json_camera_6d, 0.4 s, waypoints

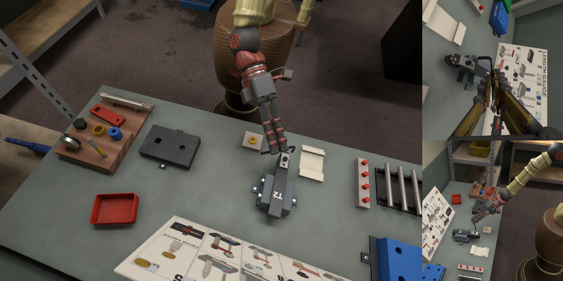R 168 14 553, 30 95 2, 4 0 -100, 5. Base. Camera 630, -1 -52 -86
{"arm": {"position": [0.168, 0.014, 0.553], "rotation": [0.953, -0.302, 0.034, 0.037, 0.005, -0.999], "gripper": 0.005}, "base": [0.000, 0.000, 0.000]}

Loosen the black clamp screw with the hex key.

{"arm": {"position": [0.160, 0.025, 0.567], "rotation": [0.954, -0.286, 0.094, 0.092, -0.019, -0.996], "gripper": 0.000}, "base": [0.000, 0.000, 0.000]}
